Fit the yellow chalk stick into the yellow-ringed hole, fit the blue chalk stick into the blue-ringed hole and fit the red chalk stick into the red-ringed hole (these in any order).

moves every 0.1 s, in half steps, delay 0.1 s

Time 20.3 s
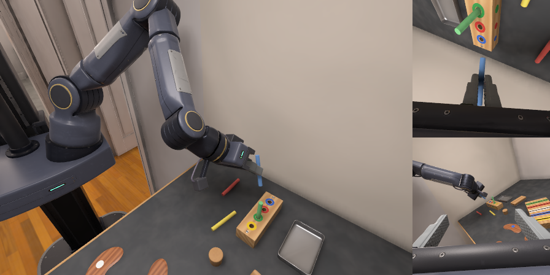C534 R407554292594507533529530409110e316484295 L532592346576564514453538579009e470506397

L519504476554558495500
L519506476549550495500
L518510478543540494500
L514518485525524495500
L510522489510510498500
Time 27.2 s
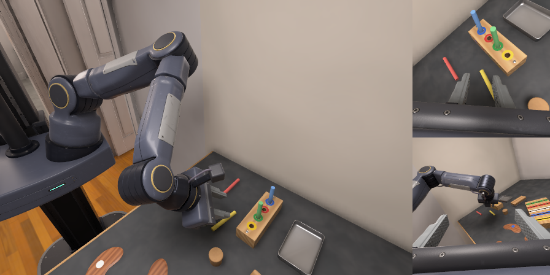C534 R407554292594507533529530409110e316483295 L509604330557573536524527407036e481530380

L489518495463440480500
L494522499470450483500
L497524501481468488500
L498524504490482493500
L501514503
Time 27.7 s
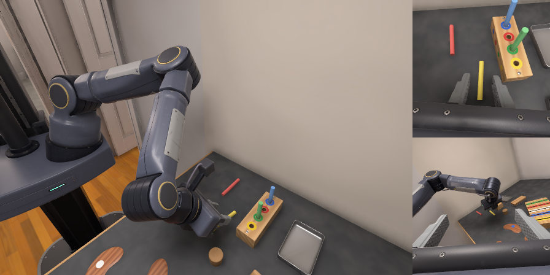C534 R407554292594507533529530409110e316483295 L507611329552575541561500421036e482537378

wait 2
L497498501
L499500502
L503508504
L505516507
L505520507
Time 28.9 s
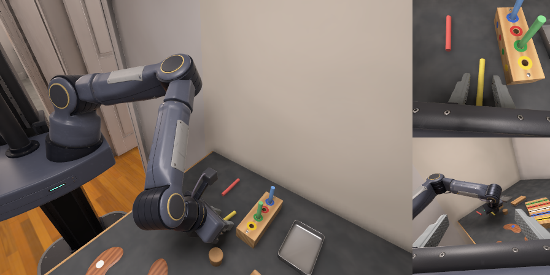C534 R407554292594507533529530409110e316484295 L509618331552575541561500421036e483540378

hold
hold
L498498499500502500471
hold
L499498502
hold
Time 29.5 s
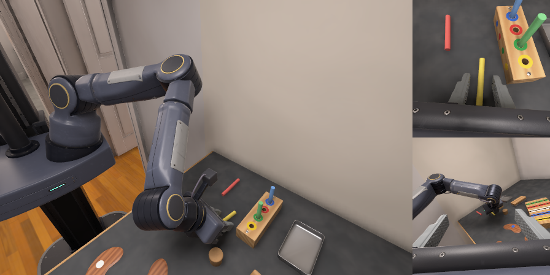C534 R407554292594507533529530409110e316484295 L509618331553575540561500421029e483540378

hold
hold
hold
hold
L497498501500500500497
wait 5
L500476500
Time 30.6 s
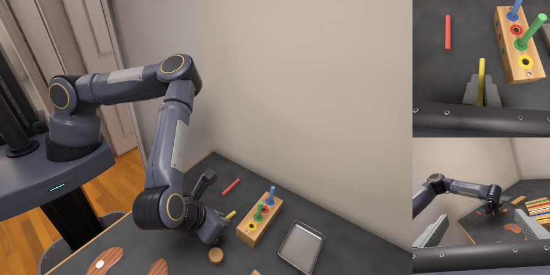C534 R407554292594507533529530409110e316484295 L509618331553575540561500421009e483540378

L503452499501502503500
L506436496511516510500e494468504
L511432492525532517500e492470498
L513444491537546525500
L511458492545556531500
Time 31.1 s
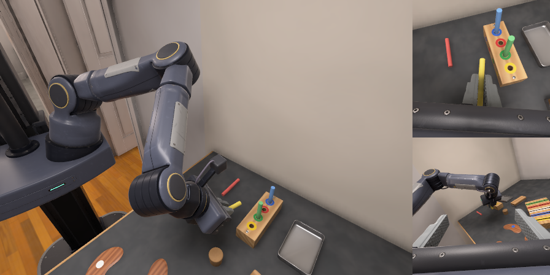C534 R407554292594507533529530409110e316483295 L512603329552575542540522411009e481532378

L511468492548558535500
L510472494548558535500
L512478495548558535500
L510480494547558536500
L510482494546558538500
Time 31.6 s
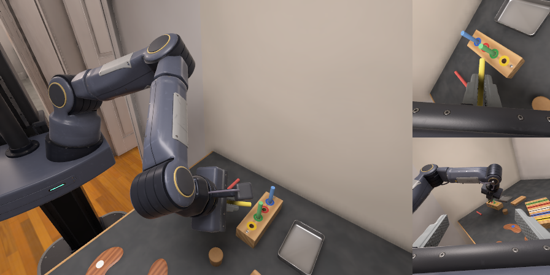C534 R407554292594507533529530409110e316483295 L515596327551572547478564426009e478528373

L510484494546558538500e496504485
L510486494546558538500
L510488494548558539500
L510490494547556541500
L510492494547556541500
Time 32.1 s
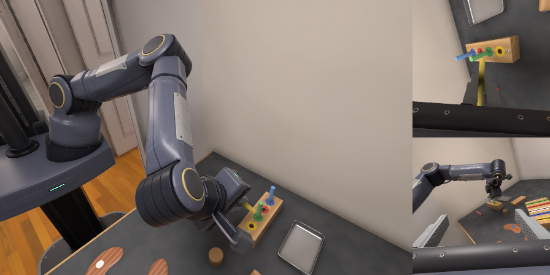C534 R407554292594507533529530409110e316483295 L518593325551570551426565485009e477528369

L512494495547556541500
L510496494546556543500
L510498494546554543500
L512500495544552542500
L512506495539546539500
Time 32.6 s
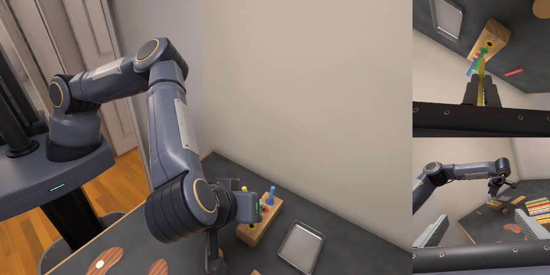C534 R407554292594507533529530409110e316483295 L522592322550567555416523549009e475530364

L511512496533538532500
L508520497520526519500
L504524500509512509500
L502514501
L500504500
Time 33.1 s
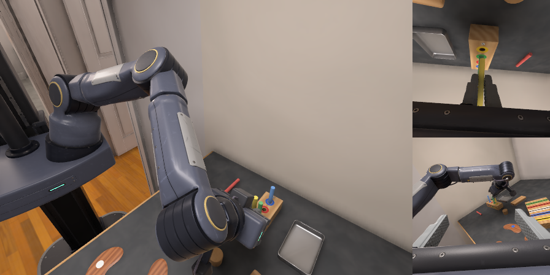C534 R407554292594507533529530409110e316483295 L524597322550566556425500566009e475534361

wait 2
L499500502
L500504500
L498508499
L497510501
L499510502
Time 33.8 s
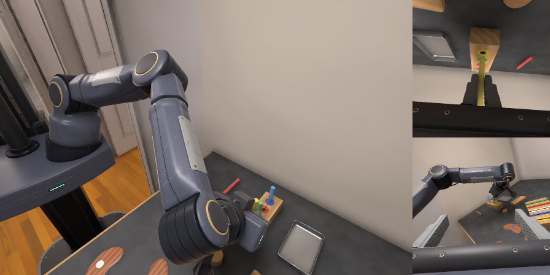C534 R407554292594507533529530409110e316483295 L524599321550566556425500566009e475535360

L499508502
L497508501
L497510501
L499510502
L499510502
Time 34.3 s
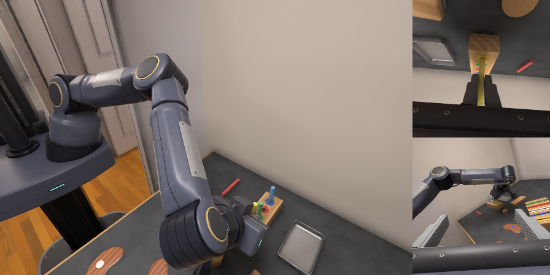C534 R407554292594507533529530409110e316483295 L524602321550566556425500566009e475536360

L499510502e504514497
L499508502e504514500
L499508502500500500500
L499510502
L499510502
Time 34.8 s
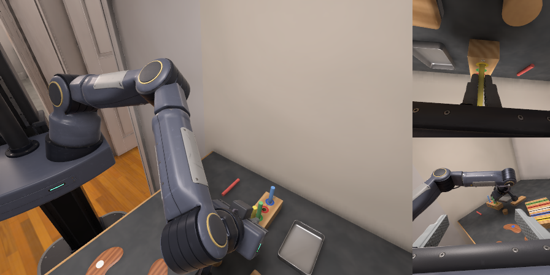C534 R407554292594507533529530409110e316483295 L524605321550566556425500566009e476539360

L499508502
L497508501
L497510501
L499508502
hold
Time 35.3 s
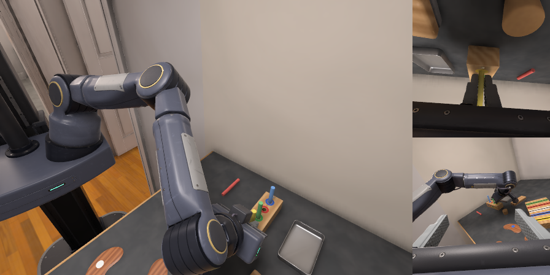C534 R407554292594507533529530409110e316483295 L524608321550566556425500566009e476541359

hold
L499502502500502500508
hold
hold
hold
hold
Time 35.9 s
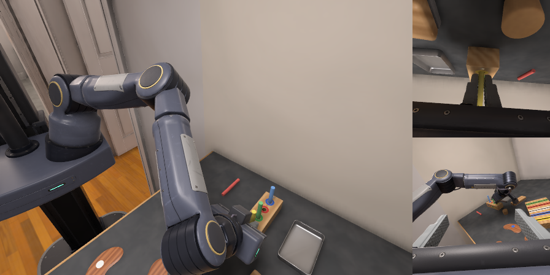C534 R407554292594507533529530409110e316483294 L524608321551566556426500567015e476541359

hold
L496496500
L490490493
L485482486
L479474479
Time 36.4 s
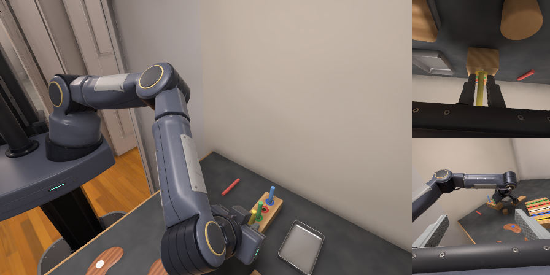C534 R407554292594507533529530409110e316483295 L523607320550566556426500567017e475540358

L477472475
L478476480
L483482485
L490488493
hold
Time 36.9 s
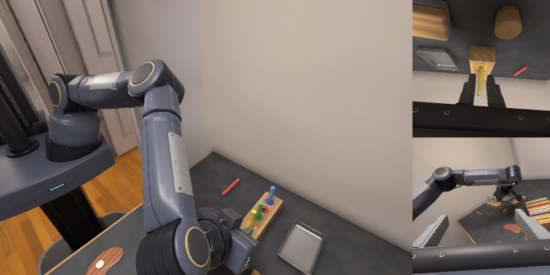C534 R407554292594507533529530409110e316483295 L518601315550566556426500567017e473538355

L499498502
hold
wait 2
L493492501496488498519
L487486500494474495500
L485484504491462491500e483502471
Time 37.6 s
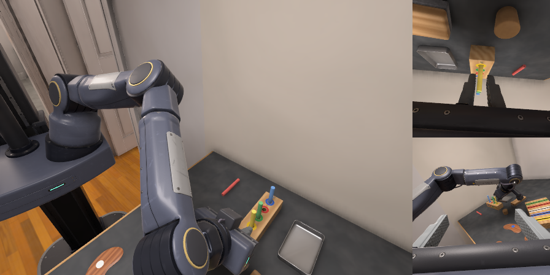C534 R407554292594507533529530409110e316483295 L517600315548566558422502562017e472538353

L486488511488450488500e481504471
L489490517488442483500e481510471
L491494522490438479500
L490494524493436474500
L491496527495436473500e486526475
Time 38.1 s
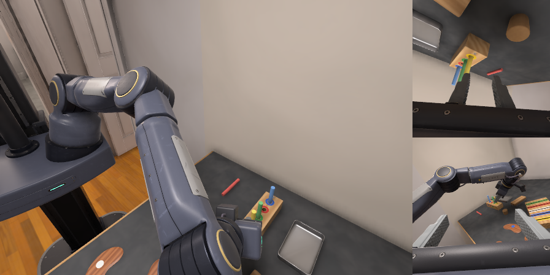C534 R407554292594507533529530409110e316483295 L514598318524567570403521514036e468542346

L494496526498442472500e477512471
L494496526499446470500e477504471
L494498526499448466500e480500477
L494500530501444458500e488500488
L495498533500442451500e498486504
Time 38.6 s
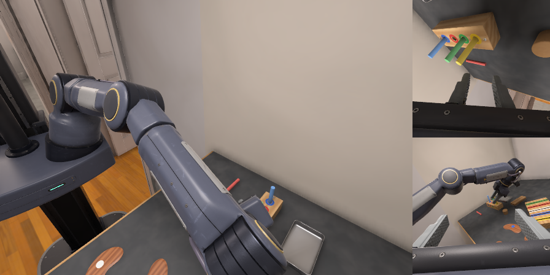C534 R407554292594507533529530409110e316483295 L513598325504564576420548464036e463542341

L497500538498442445500e507468517
L496502540498446441500
L496504540495452437500
L497504538492456436500
L498506535486462437500
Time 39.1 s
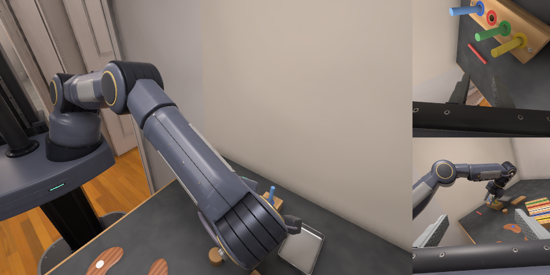C534 R407554292594507533529530409110e316483295 L512599335501566575483574435036e465528348

L498506535484466438500
L498506535481468439500e488436539
L501508534476470439500
L501510534473472442500
L500512536470474443500
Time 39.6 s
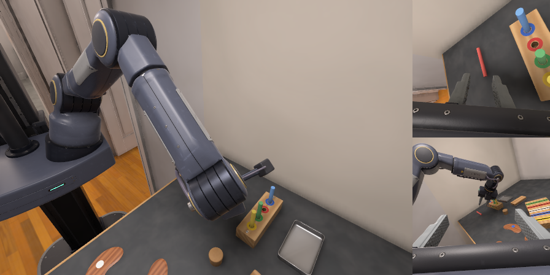C534 R407554292594507533529530409110e316483295 L513601345521573565544552427036e461510357

L501516538467474446500
L504522538466478452500
L506526537470482461500
L506528532478486473500
L506528523489492486500
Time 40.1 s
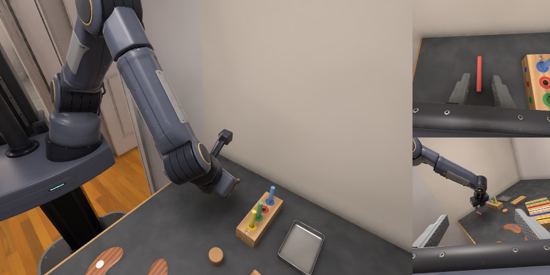C534 R407554292594507533529530409110e316483295 L514607355543576549572505430036e456501362

L505522513
L502510505
hold
hold
hold
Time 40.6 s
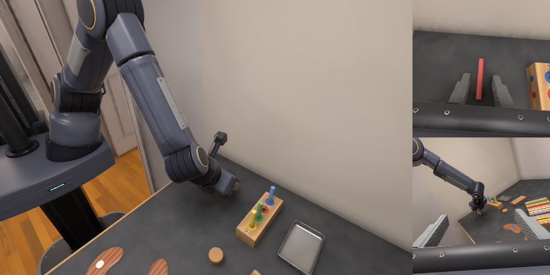C534 R407554292594507533529530409110e316483295 L515611357544576548573500432036e457503361

L502506505
L505516512
L505522512
L505524509
L502518505
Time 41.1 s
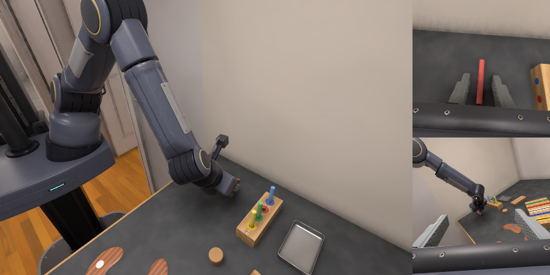C534 R407554292594507533529530409110e316483295 L516616359544576548573501432036e459506360

L500510504498500499500
L499504502
hold
hold
L497498501500500500471
hold
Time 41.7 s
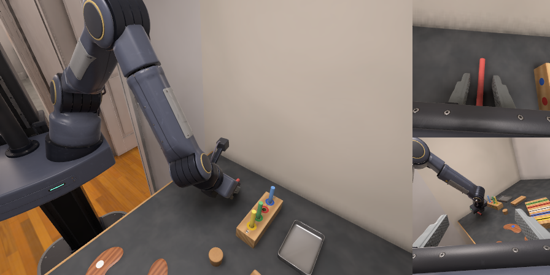C534 R407554292594507533529530409110e316483295 L516618359544576548573500432036e459507360

hold
hold
hold
hold
hold
L499500502500500500497
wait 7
L499500502
hold
hold
L500478500
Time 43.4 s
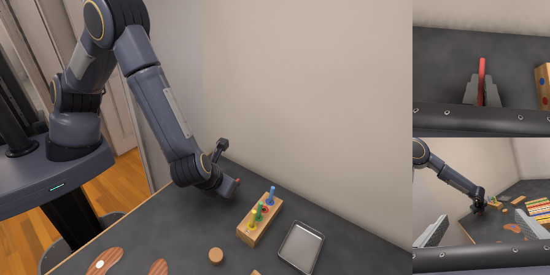C534 R407554292594507533529530409110e316483295 L516618359544576548573500432009e459507360

L504454497501504503500
L508440488506522510500
L511438483514540518500
L512450481520558523500
L511462483525568526500
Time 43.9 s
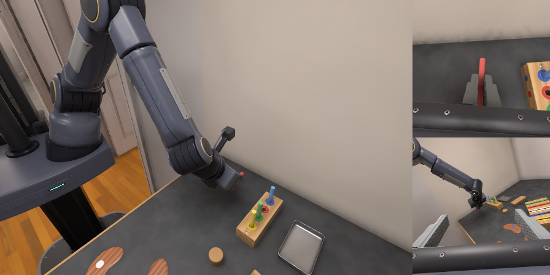C534 R407554292594507533529530409110e316483295 L519605356547577543556512418009e456498368

L510474485526570524500
L511476483527574522500
L509480487530574521500
L509482487531574520500
L509484487530574515500
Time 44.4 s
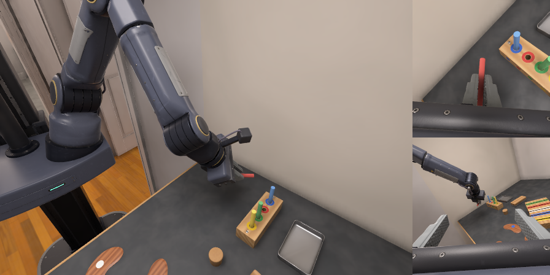C534 R407554292594507533529530409110e316483295 L522599352554579529489542410009e456494376

L509484487533574514500
L507486486534572512500
L509486487533574510500
L508490488533572505500
L506490487536574504500
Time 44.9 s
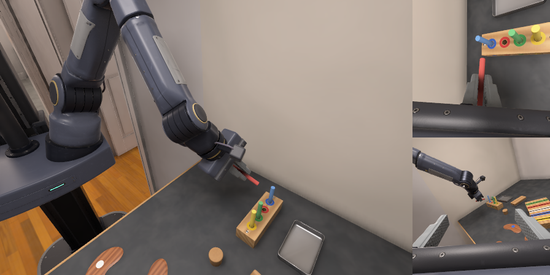C534 R407554292594507533529530409110e316483295 L524595348560579514432559456009e455492382

L507490486537574502500
L509490487537570498500
L509490487538572496500
L506492487538570494500
L506494487538570490500
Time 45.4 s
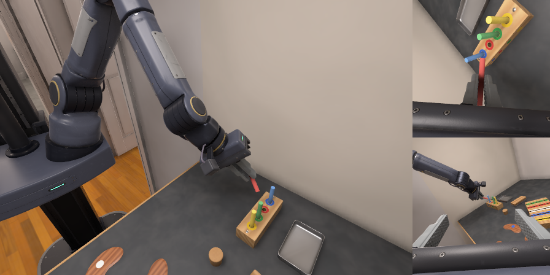C534 R407554292594507533529530409110e316483295 L527593344564576498428562531009e454491386

L509494487538570490500
L509494487540570486500
L509494487539568484500
L507496486540568482500
L509498487539564479500
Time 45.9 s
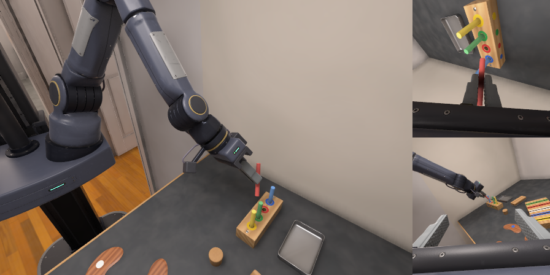C534 R407554292594507533529530409110e316483295 L530592339567572482476544586009e454490387

L509502487541566476500
L509504487539562475500
L508506484537556476500
L509510487530546479500
L508518488518528486500
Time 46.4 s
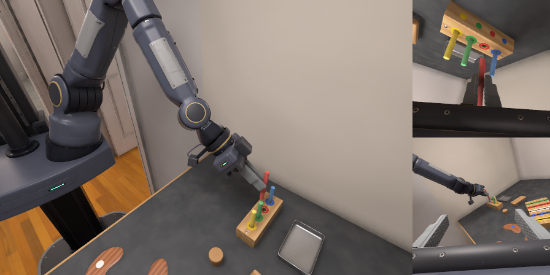C534 R407554292594507533529530409110e316483295 L532594335568566468536507593009e458494388

L506522492507512495500
L503514495
hold
hold
hold
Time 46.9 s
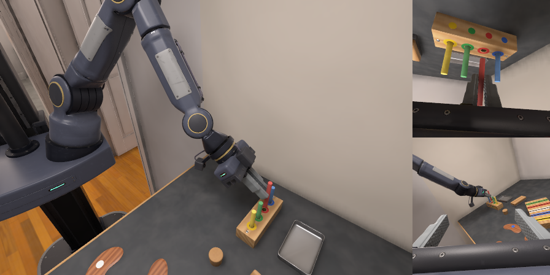C534 R407554292594507533529530409110e316483295 L534597333567566466545500589009e461496388

hold
L499500502501500498500
L496504503
L496508503498500499500
L499508502
L499508502
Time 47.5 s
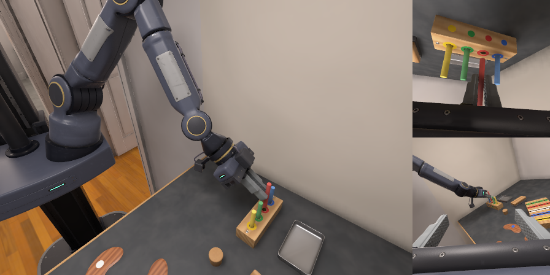C534 R407554292594507533529530409110e316483295 L534599334568565466545500589009e463498388

L497508501
L497510501
L497510501
L499508502
L499508502
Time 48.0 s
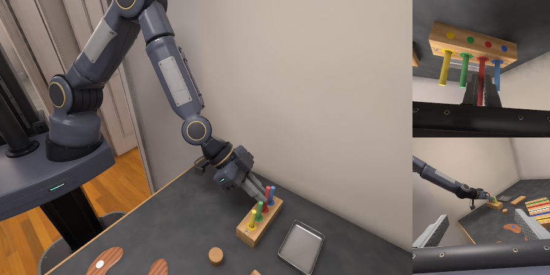C534 R407554292594507533529530409110e316483295 L534602334568565466545500589009e464500388

L499508502
L497510501
L497510501
L499510502
L499508502
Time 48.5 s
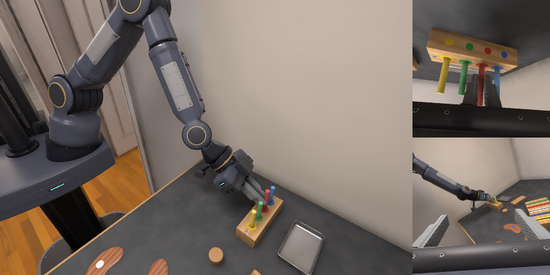C534 R407554292594507533529530409110e316483295 L534605334568565466545500589009e466502388

L499508502
L499508502
L497510501
L497510501
hold
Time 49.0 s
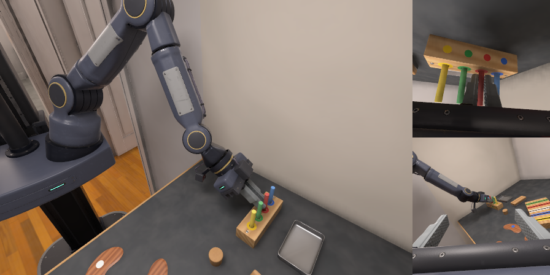C534 R407554292594507533529530409110e316483295 L534608334568565466545500589009e468504388

hold
L499498502
hold
hold
hold
L497498501500500500508
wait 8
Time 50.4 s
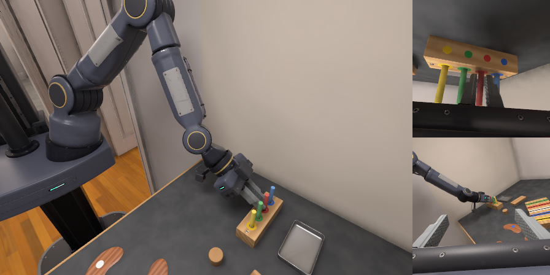C534 R407554292594507533529530409110e316483295 L534608334568565466545500589017e468504388

hold
L496496503
L488490507
L477484511
L471476514
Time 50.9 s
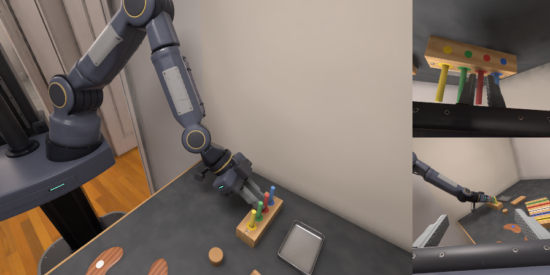C534 R407554292594507533529530409110e316483295 L532607335568565466545500589017e466502389

L470472516
L473476514
L479484510
hold
hold
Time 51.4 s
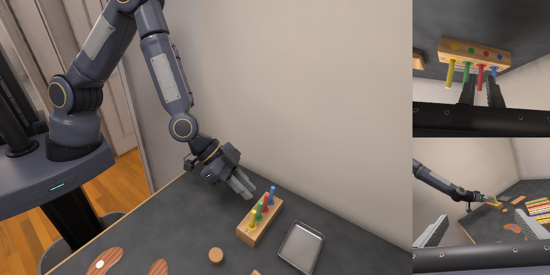C534 R407554292594507533529530409110e316483294 L525601338568565466545500589017e462497392

hold
hold
L486478506500500500540
L473456514500500500540
L464442518501500498540
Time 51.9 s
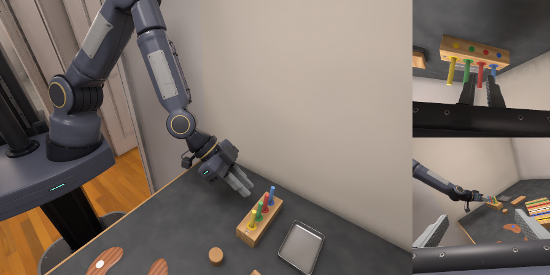C534 R407554292594507533529530409110e316483294 L523597339568565466545500589017e458493394

L464442518500500500540
L471452513500500500540
L481470511500500500534
L490484506
hold
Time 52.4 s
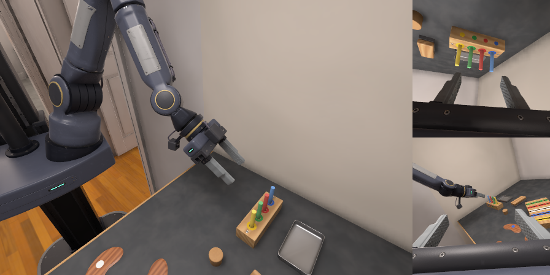C534 R407554292594507533529530409110e316483294 L517586342568565466545500589070e448485398

hold
hold
hold
hold
hold
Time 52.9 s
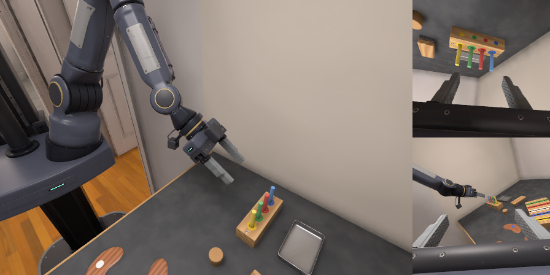C534 R407554292594507533529530409110e316483294 L517586342568565466545500589070e448485398

hold
hold
hold
hold
hold
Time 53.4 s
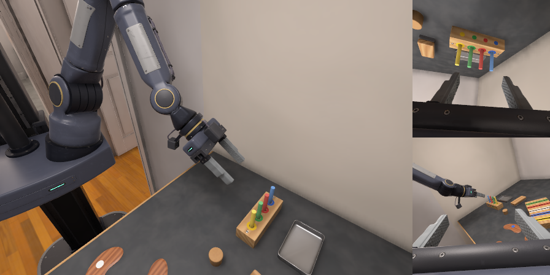C534 R407554292594507533529530409110e316483294 L517586342568565466545500589070e448485398

done
